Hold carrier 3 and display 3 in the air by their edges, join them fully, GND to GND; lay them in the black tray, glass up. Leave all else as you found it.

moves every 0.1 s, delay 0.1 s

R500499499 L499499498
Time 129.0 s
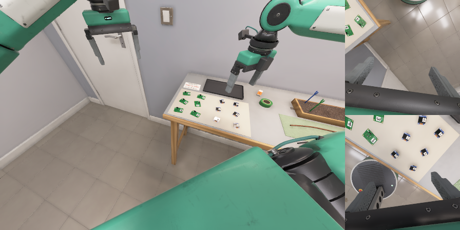C548 R565565344500600500592500540110e639516289 L455544352500600500408500460110e395528292

R499500500500502500500 L501501499500499498500
R497502501500505500500 L503504500500496495473e497502499
R493505505500512500500 L506510502499492490500e491503496
R490509509500519500500 L510516503498488483473e485506494
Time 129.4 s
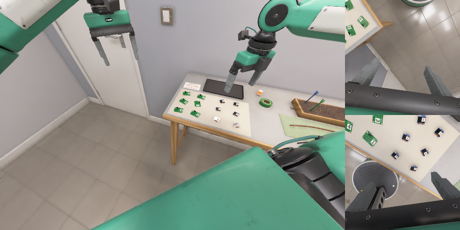C548 R563567345500600499595500531110e637513290 L456546353507600499411506454083e392529292

R487513513500525500500 L514522505497484477500e480518494
R485515515500528500485 L516525507496481474500e479534497
R485515516501530500500 L517526508494480473500e480544498
R485516516501531500475 L517526507492481472500e481547496
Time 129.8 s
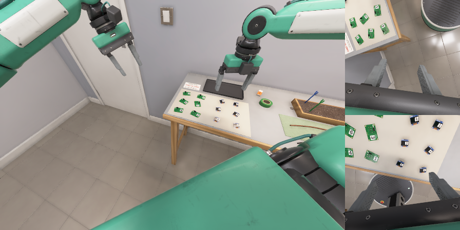C548 R557574353501600500599499486085e630504295 L464558357546589500437533430062e384541290

R485516515500531500500 L517524506490482471500
R485515515500530501493 L517523507488483471500
R485515516501530501500 L517523508486485472500
R485516516501531500500 L516523508485487472500
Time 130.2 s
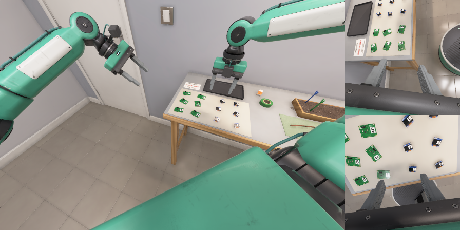C548 R552580359500600499586499449070e619496302 L471567360575566500467537413062e379562288

R485515516501530500500 L514522507485489472500
R485515515500529500500e480499524 L513522506484490472500
R485515515500529501500e489511527 L513520506483492473500
R486516515500530501500e488510526 L514520507481494473500
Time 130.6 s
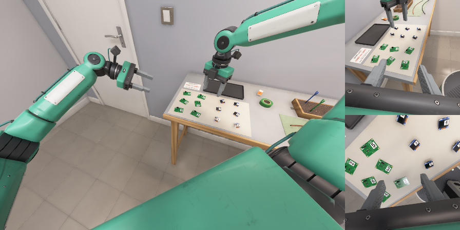C548 R544589368500600499551499414070e610495311 L478577364596527501496519402062e381585284

R486516516501530500500e485509525 L512518507483496476500
R485515516501531500500e485511525 L508515505486496480500
R486517514501528500500e488515524 L505509503491497486500
R488519512500524500500e486512522 L502505501495499492500
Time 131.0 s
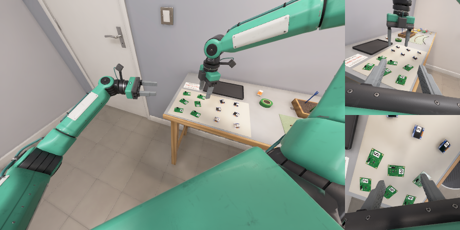C548 R539596374500600500511500401070e605499321 L481583366600502503503501400062e388602281

R491521508500517500500 L501501499499500497500
R494522505501511500500 L500500498500500499500
R497519501
R499512499500501501500
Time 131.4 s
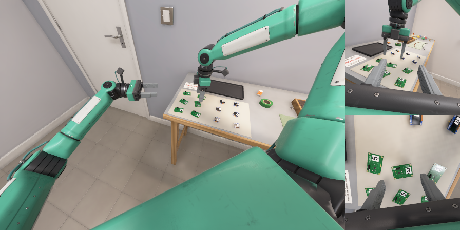C548 R537605377501600500497500400070e599501327 L481584366600500503503500400062e389603281

R500506498
hold
hold
hold
L500499499
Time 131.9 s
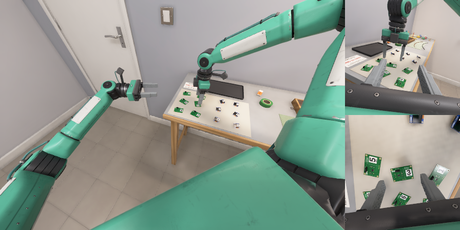C548 R536606377500600500497500400070e599502327 L481584366600500503503500400062e388603281

hold
R500498498 L500498498
hold
L500498498
hold
R499498499
R499499499
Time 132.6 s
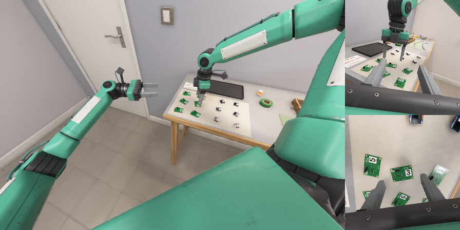C548 R536606376500600500497500400070e599502327 L481584366600500503503500400062e388603281

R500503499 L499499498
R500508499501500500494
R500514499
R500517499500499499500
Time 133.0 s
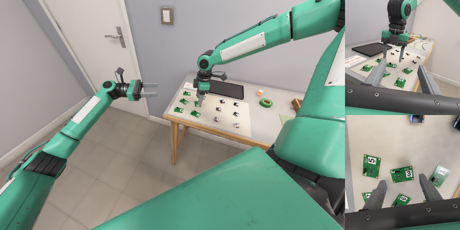C548 R537610377500600500497500400064e599503329 L481584366600500503503500400062e388603281

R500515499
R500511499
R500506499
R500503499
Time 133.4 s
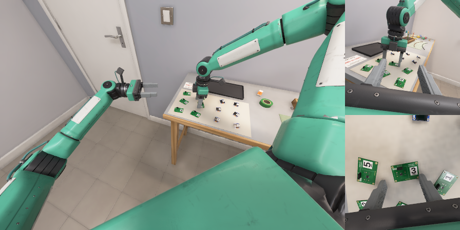C548 R537616377500600500498500400064e597505331 L481584366600500503503500400062e388603281

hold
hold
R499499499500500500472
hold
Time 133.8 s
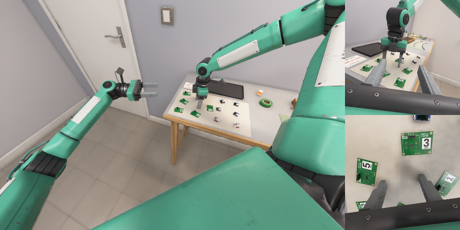C548 R537616377501600500498500400063e597505331 L481584366600500503503500400062e388603281

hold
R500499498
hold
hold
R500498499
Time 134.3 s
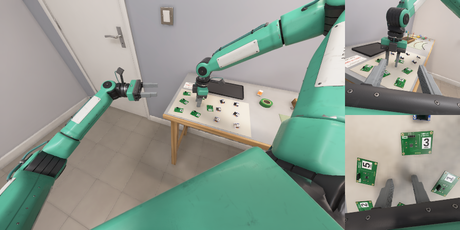C548 R537616377500600500498500400036e597505331 L481584366600500503503500400062e388603281

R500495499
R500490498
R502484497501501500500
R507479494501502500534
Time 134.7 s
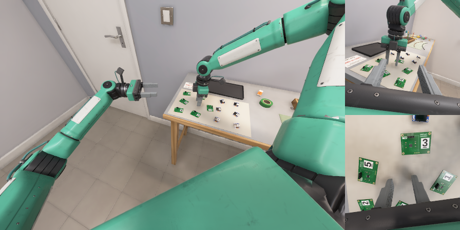C548 R537612376500600500497500400036e598504329 L481584366600500503503500400062e388603281

R518479489500504500500
R527483484500506500500
R530491481500507500500
R528497482500507500500
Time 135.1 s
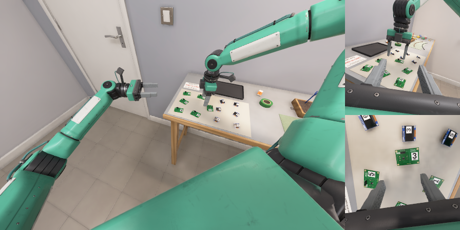C548 R549606370500600501488501401070e609502320 L481584366600500503503500400062e388603281

R519501488499505500500
R510502493
R503501496500501500500
hold
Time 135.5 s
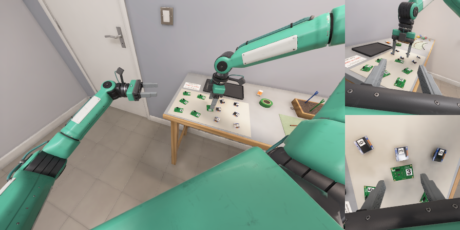C548 R553607367499600500485500401070e614503316 L481584366600500503503500400062e388603281

hold
hold
R500503500500500499500
R500507500500500499494
R501513499500499499500
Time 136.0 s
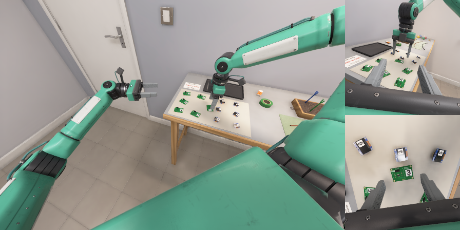C548 R553608368500600500484500401070e613503317 L481584366600500503503500400062e388603281

R501516499
R501515499
R500511499500500500500
R500506498
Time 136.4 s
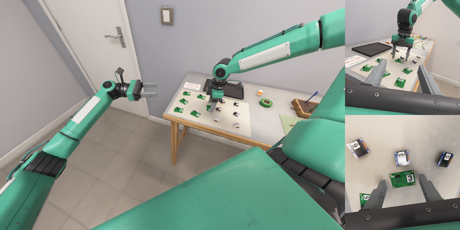C548 R553615368501600500485500401064e612505320 L481584366600500503503500400062e388603281

R499502499
R499500499
hold
hold
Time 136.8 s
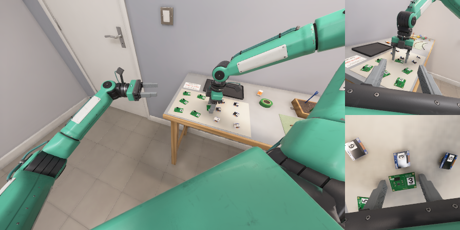C548 R553616368501600500485500401064e612505321 L481584366600500503503500400062e388603281

R500499499500500500472
hold
hold
hold
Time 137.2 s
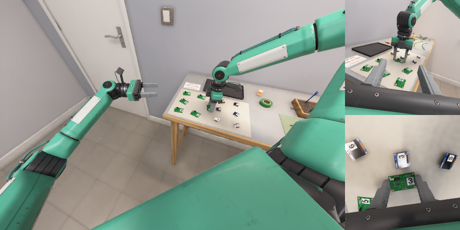C548 R553616368501600500485500401049e612505321 L481584366600500503503500400062e388603281

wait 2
R499496498
R499491498
R499483499500499500500
R499477499500498500500
R497475499500494500500
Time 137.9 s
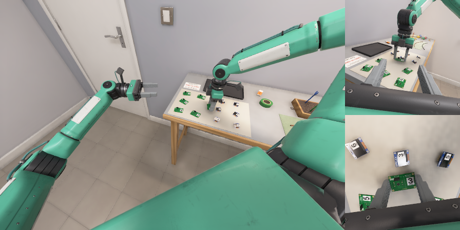C548 R553611368501600500486500401049e613504318 L481584366600500503503500400062e388603281

R493477499500488500500
R489480499500480500500
R485484499500474500500
R484487499500472500500
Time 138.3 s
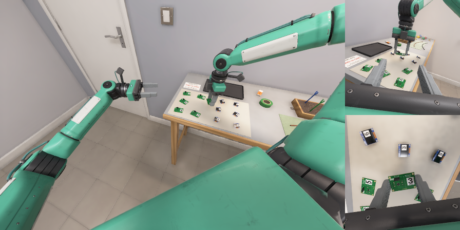C548 R550602368500600500508500400049e614503317 L481584366600500503503500400062e388603281

R484487499500471500500
R483487499500470500500
R483487499500470500500
R483487499500470500500 L503499499
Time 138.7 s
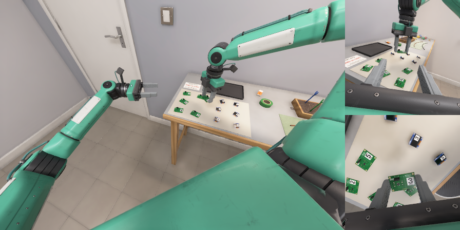C548 R542597368501600500550499413049e612504319 L481584366600500503503500400062e388603281

R484488499500471501500 L508499499
R483488499500471501500 L516500499
R483487499500470500500 L521501499
R483487499500470500500 L525501500
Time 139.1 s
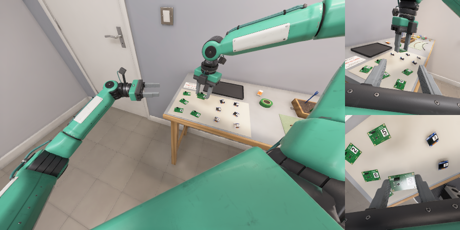C548 R535592368500600499582499443049e609504322 L486584366600500503503500400062e391604283

R483488499500471500500 L526501500
R484488499500471501500 L527501500
R484488499500473501500 L528502500e515499509
R487490499500479500500 L527502500
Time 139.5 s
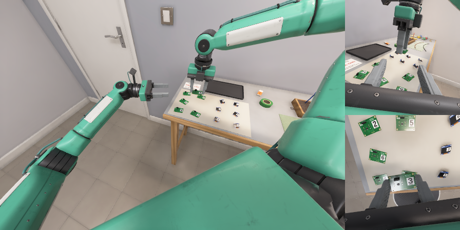C548 R528587368500600499599500487049e606504325 L499585367600500503503500400062e398604286

R491492499501484500500 L526501500
R495496499501491500500 L524501500
R498498499500496500500 L522501499
L516500499
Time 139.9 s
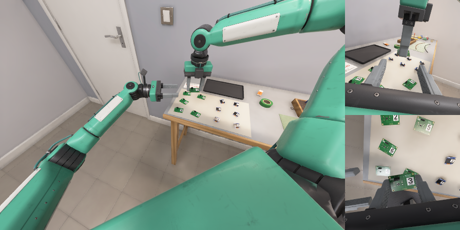C548 R525585368501600500600499503049e604504326 L510586367600500503503500400062e404605289

L509500499
L504499499
hold
hold
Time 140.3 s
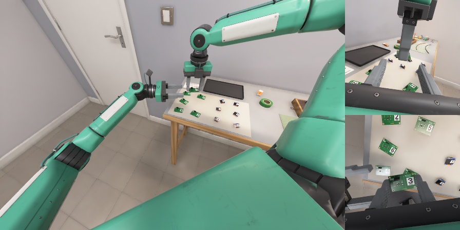C548 R525585368501600499600499503049e604504326 L512586367600500503503500400062e406605290

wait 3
L499499498
hold
hold
L499498499
hold
hold
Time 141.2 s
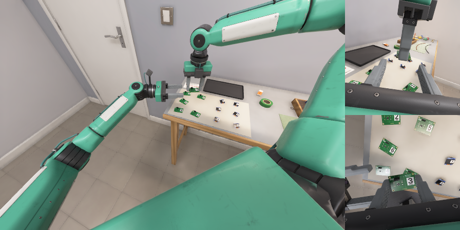C548 R525585368501600499600499503049e604504326 L512586367600500503503500400062e406605290

L503499498
L508499498
L514499498499500500500
L519500499499500500494
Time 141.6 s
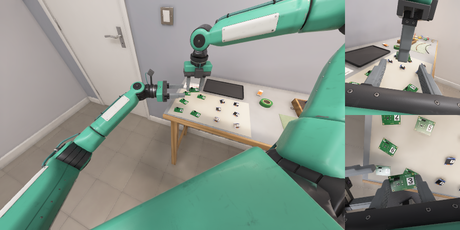C548 R525585368501600499600499503049e604504326 L515586367600500503503499400062e408605290

L523500498
L525499498500500500489
L522499499e514496507
L519499499
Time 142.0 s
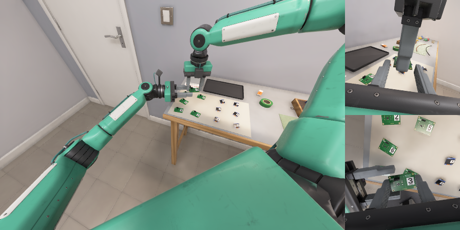C548 R525585368501600499600499503049e604504326 L525586367600500503503499400048e414604293

L513499499
L508499499
hold
hold
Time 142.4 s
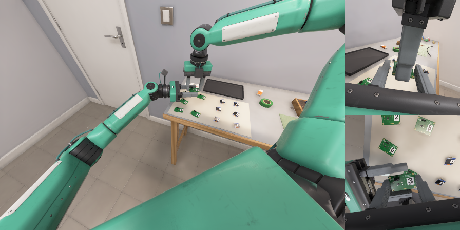C548 R525585368501600499600500503049e604504326 L529586367600500503503499400048e416603294

L500499498500500500474
hold
hold
hold
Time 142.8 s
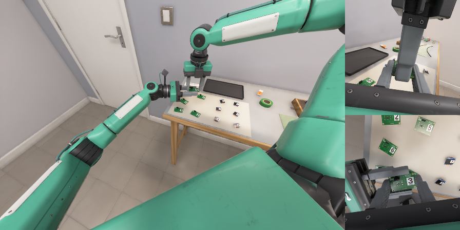C548 R525585368500600499600500503049e604504326 L529586367600500503503499400034e416603294

hold
L499498499
hold
hold
R500499498500500500517
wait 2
R499499499
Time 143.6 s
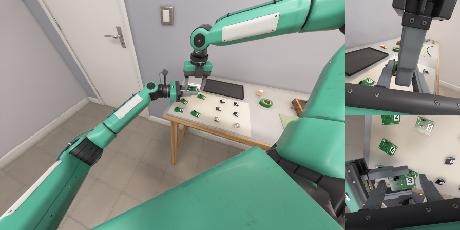C548 R525585368500600499600500503066e604504325 L529586367600500503503499400034e416603294

R499497499
R499493499
R502488498
R507484498500501500500 L500499498
R518486497500504500484
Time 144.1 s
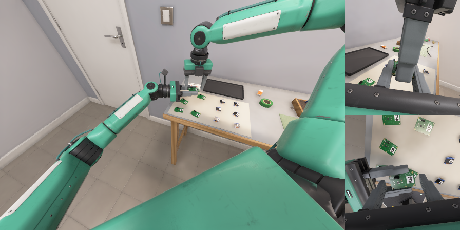C548 R526582368500600499600500503066e606503324 L529586367600500503503499400034e417603294

R531494496501507500500
R540505495501508500500
R543517495500508500500
R543525495500508500500
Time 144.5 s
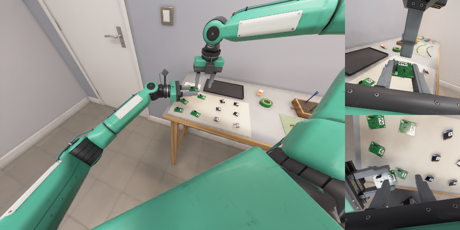C548 R539581367500600500600500493050e619510317 L530586367600500503503499400034e416603294

R544528496500509500500
R541528496500509499500e533540486
R536528496501507499500e528541487
R526528496501505499500
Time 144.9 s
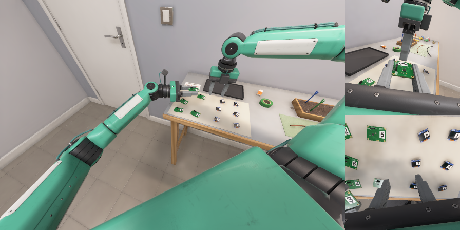C548 R559596365499600500598501480050e634528310 L529586367600500503503499400034e416603294

R514526497500503499500
R505521498
R501515498
R500507499
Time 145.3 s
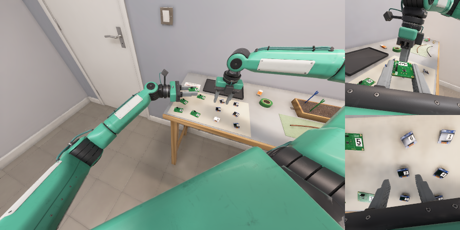C548 R563605365500600500597500477050e636533309 L529586367600500503503499400034e416603294

hold
R500499499
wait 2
R500503498500500500497
R500507498500499500493
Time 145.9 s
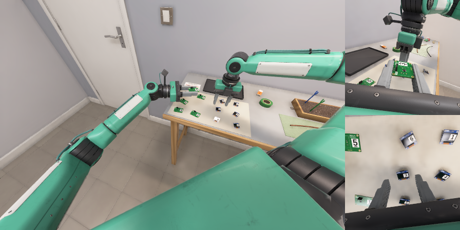C548 R563606365500600500597500477050e636534309 L529586367600500503503499400034e416603294

R500513499
R500516499
R500515499
R500511499
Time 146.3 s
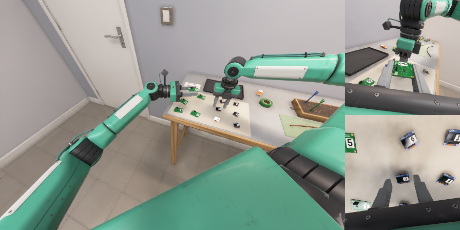C548 R564613365500600500598500478043e635534310 L529586367600500503503499400034e416603294

R500507499
hold
R500500498
R500499498500499501471
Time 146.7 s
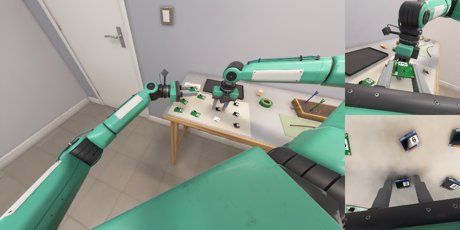C548 R564615365500600500598500478043e635535311 L529586367600500503503499400034e416603294

hold
R500499499500500500500
hold
hold
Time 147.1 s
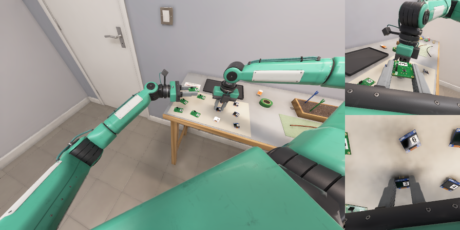C548 R564616365500600500598500479026e636535311 L529586367600500503503499400034e416603294

hold
R500495499
R499490499
R499483498
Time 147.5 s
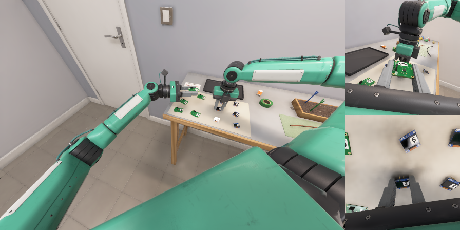C548 R564614365500600500598500479026e636535310 L529586367600500503503499400034e416603294

R497476498
R490470499498498500500
R481467501495496500500
R472466502493495500500
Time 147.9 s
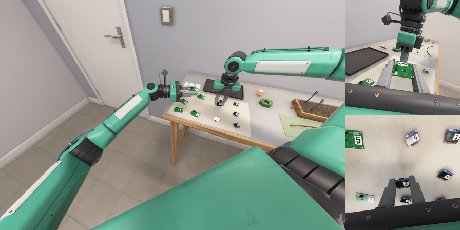C548 R559602365500600497598500481026e632527312 L529586367600500503503499400034e416603294

R465464502492494500500
R464462501492494501500e465469521
R467459501492495501500e469475517
R470460501492495501500
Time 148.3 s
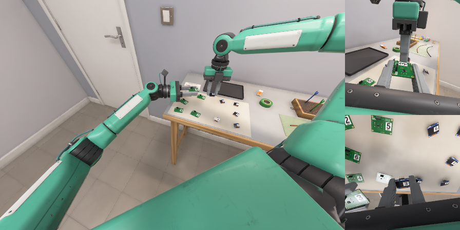C548 R545587366500599485599498490026e618513319 L529586367600500503503499400034e416603294

R468462502492494501500
R463473502492494502500
R460485502491493502500
R466498502492494502500
